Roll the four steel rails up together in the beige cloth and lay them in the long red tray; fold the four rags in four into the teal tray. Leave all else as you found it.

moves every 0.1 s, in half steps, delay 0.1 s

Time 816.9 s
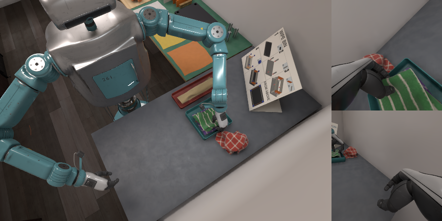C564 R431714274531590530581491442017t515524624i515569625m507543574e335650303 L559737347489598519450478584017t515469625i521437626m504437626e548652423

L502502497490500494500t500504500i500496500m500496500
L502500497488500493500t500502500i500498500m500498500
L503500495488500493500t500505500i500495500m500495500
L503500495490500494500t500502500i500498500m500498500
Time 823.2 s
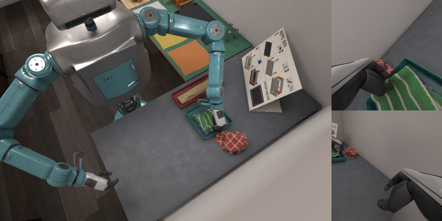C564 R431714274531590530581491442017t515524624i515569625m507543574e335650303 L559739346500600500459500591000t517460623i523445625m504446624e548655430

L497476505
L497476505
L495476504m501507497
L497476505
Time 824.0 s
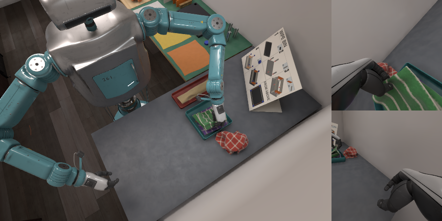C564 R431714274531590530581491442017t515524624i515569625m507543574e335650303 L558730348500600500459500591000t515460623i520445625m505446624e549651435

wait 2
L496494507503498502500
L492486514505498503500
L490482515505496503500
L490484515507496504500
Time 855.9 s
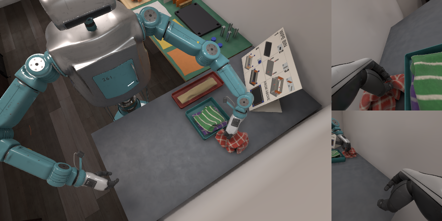C564 R431714274531590530581491442017t515524624i515569625m507543574e335650303 L573735334500600500532500595000t516459623i521445625m505446624e542661407

L503460495497486501500
L501460494496484502500
L503460492496484502500
L504464493497486501500
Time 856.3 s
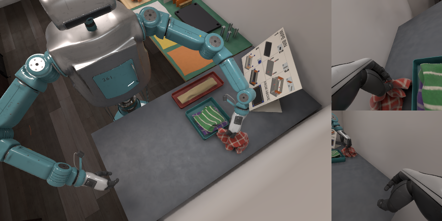C564 R431714274531590530581491442017t515524624i515569625m507543574e335650303 L574726332499600498521502598000t516459623i521445625m505446624e546656413

L503476495497492501500
hold
hold
hold
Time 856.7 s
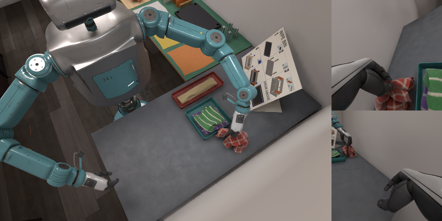C564 R431714274531590530581491442017t515524624i515569625m507543574e335650303 L574723332499600496517504598000t516459623i521445625m505446624e547655415

hold
hold
hold
hold
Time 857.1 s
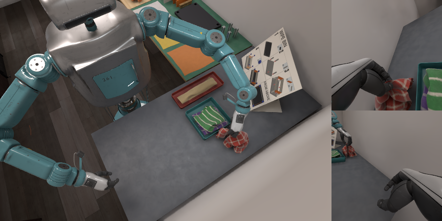C564 R431714274531590530581491442017t515524624i515569625m507543574e335650303 L574723332499600496517504598000t516459623i521445625m505446624e547655415

hold
hold
hold
hold
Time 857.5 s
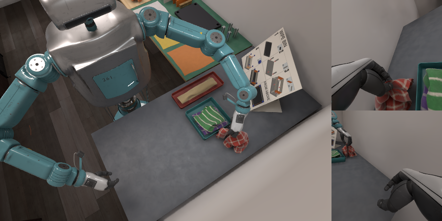C564 R431714274531590530581491442017t515524624i515569625m507543574e335650303 L574723332499600496517504598000t516459623i521445625m505446624e547655415

hold
R500496500509500494500 L496468491501494503500
R500494500517500487500 L493436481500488507500e510462504
R502492501520502487500 L492422479499486509500
R503492499522502488500 L490424478498488511500
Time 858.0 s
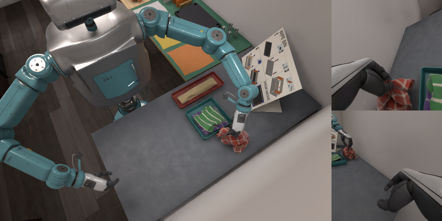C564 R431713274536586537580491441017t515524624i515569625m507543574e334652303 L573714329496600496512504599000t516459623i521445625m505446624e548649415

R503492502522502488500 L486426477500488512500
R504492505520504487500 L480428476500490512500
R503490507520506487500 L471430475500492512500
R502490508520506487500 L465432476497494512500
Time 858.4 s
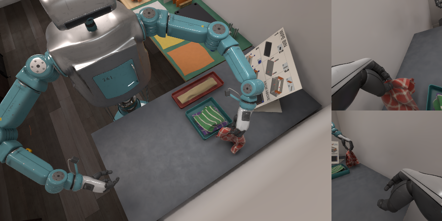C564 R432710275545575548578493437017t515524624i515569625m507543574e334656304 L569699324488599495503505600000t516459623i521445625m505446624e549643415

R504490509518504486500 L464434475497494512500e501468494
R504490509517504487500 L463436477500494512500
R504490509519506488500 L458438476500496512500
R504492509519506488500 L453442480500496512500
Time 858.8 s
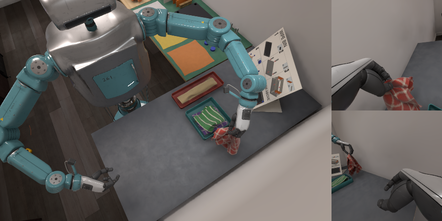C564 R433707277554563556575495434017t515524624i515569625m507543574e334658306 L561684319480598494498506600000t516459623i521445625m505446624e549637413

R505492510515504488500 L447450483498498511500
R506494509512504489500 L439458488499500509500
R508494510514506490500 L433462491501500510500
R508494510514506490500 L429466493501500510500
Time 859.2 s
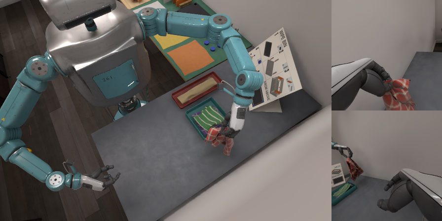C564 R435705279561552560572496431017t515524624i515569625m507543574e333661307 L548674316473596493496506600000t516459623i521445625m505446624e549633413

R508494510511504490500e498522511 L429466493499500509500e499478502
R509494508511504490500 L430466494500500507500
R508496510512504489500 L428466495502500508500
R509496508512504489500 L428470495501502510500
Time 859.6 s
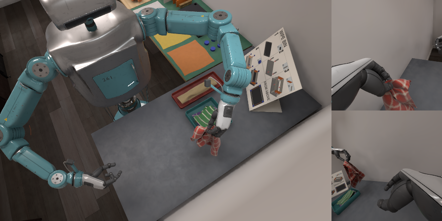C564 R437704281566541562569497428017t515524624i515569625m507543574e333665309 L533667314467594493496506600000t516459623i521445625m505446624e548629413

R509496508511504490500e500522512 L428472495499502509500
R507496507511504490500e500524514 L424478497500500507500
R508496510510504492500e501522513 L422482501502500508500
R508496510510502492500e503520511 L423484502502502508500
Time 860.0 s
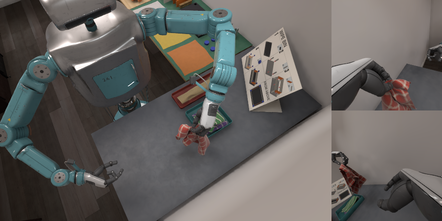C564 R439703283571532563567498426017t515524624i515569625m507543574e333669311 L518662314462592494496505600000t516459623i521445625m505446624e548627412

R508498510508502491500e504522509 L423488502500502507500
R509498508508502491500e505522510 L421488502500500507500
R509496508510502492500e508522510 L421488502501500506500
R509496508510502492500e506520513 L421486502501500506500
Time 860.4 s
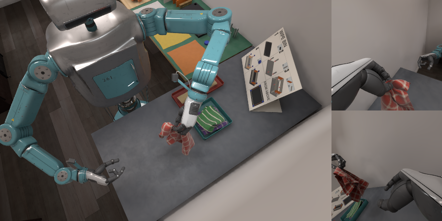C564 R441702285573524564566499425017t515524624i515569625m507543574e334673313 L501659314457590495496504600000t516459623i521445625m505446624e547624409

R508498510508502491500e506522513 L422488503500500507500
R508498510508502491500e504520512 L427488504
Re503514507 L454492502501500503500m500506497
hold
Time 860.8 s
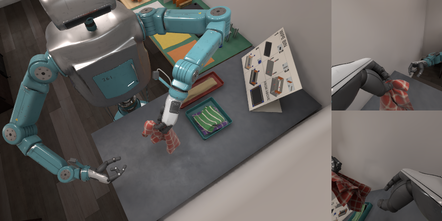C564 R443701287575515564565499424017t515524624i515569625m507543574e335678316 L485656315454589495496504600000t516459623i521445625m505446624e544619404

hold
hold
R500500500
hold
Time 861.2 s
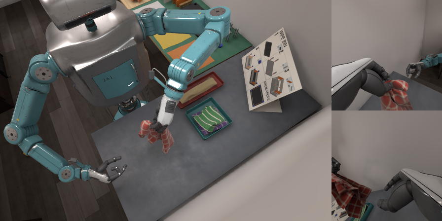C564 R443700287576514564565499424017t515524624i515569625m507543574e335678316 L483656315453588495496503600000t516459623i521445625m504447624e544619403

hold
hold
hold
hold
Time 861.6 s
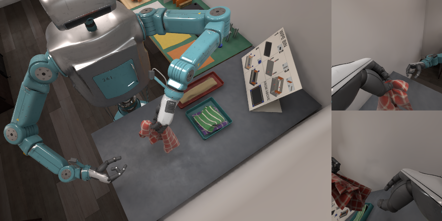C564 R443700287576514564565499424017t515524624i515569625m507543574e335678316 L483656315453588495496503600000t516459623i521445625m504447624e544619403

hold
hold
hold
hold
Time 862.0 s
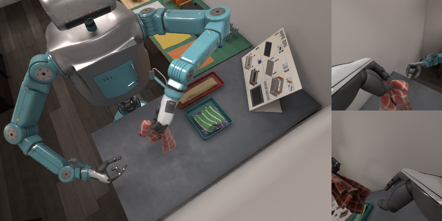C564 R443700287576514564565499424017t515524624i515569625m507543574e335678316 L483656315453588495496503600000t516459623i521445625m504447624e544619403

hold
hold
hold
hold
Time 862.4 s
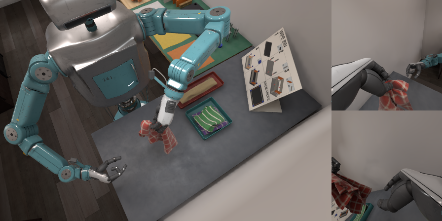C564 R443700287576514564565499424017t515524624i515569625m507543574e335678316 L483656315453588495496503600000t516459623i521445625m504447624e544619403

hold
hold
hold
hold
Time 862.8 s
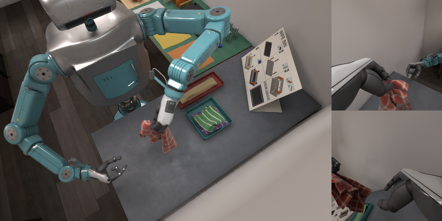C564 R443700287576514564565499424017t515524624i515569625m507543574e335678316 L483656315453588495496503600000t516459623i521445625m504447624e544619403

hold
hold
hold
hold
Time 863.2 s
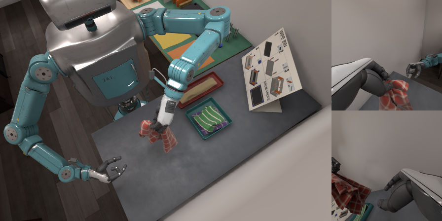C564 R443700287576514564565499424017t515524624i515569625m507543574e335678316 L483656315453588495496503600000t516459623i521445625m504447624e544619403

hold
hold
hold
hold
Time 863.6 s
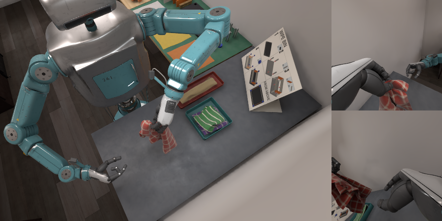C564 R443700287576514564565499424017t515524624i515569625m507543574e335678316 L483656315453588495496503600000t516459623i521445625m504447624e544619403

hold
hold
hold
hold
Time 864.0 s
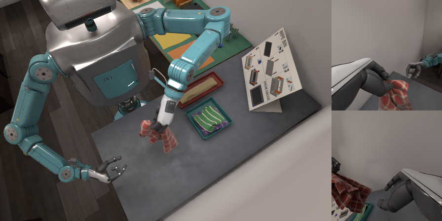C564 R443700287576514564565499424017t515524624i515569625m507543574e335678316 L483656315453588495496503600000t516459623i521445625m504447624e544619403

hold
hold
hold
hold
